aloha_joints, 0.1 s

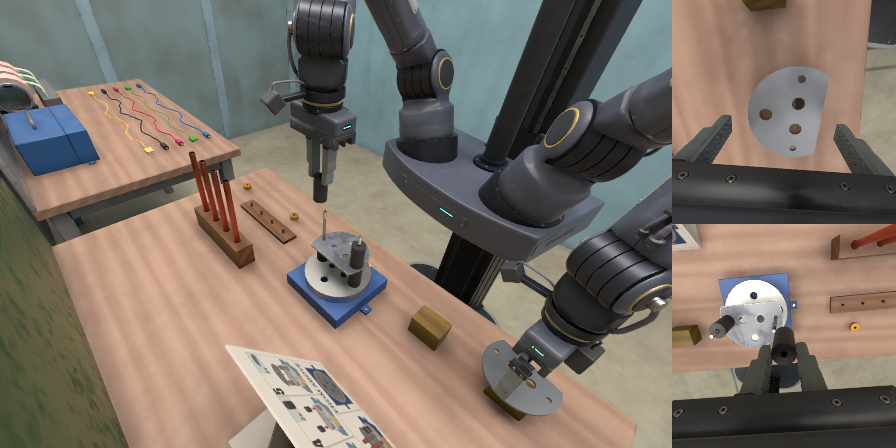R joints -12 38 23 94 -34 66 38, 448 -34 257, -1 -1 -100, 21 -98 0, 26. L joints 42 27 10 127 -56 26 -72, 303 364 87, 0 0 -100, -100 -2 0, 110. Torso joints 501. Base. Camera 694 397 552, -43 -64 -64, -86 52 5
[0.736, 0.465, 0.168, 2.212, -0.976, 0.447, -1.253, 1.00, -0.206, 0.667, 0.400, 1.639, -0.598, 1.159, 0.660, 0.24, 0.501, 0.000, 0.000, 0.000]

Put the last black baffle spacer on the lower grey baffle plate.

[0.737, 0.465, 0.168, 2.212, -0.975, 0.447, -1.254, 1.00, -0.233, 0.694, 0.395, 1.638, -0.603, 1.139, 0.692, 0.01, 0.501, 0.000, 0.000, 0.000]
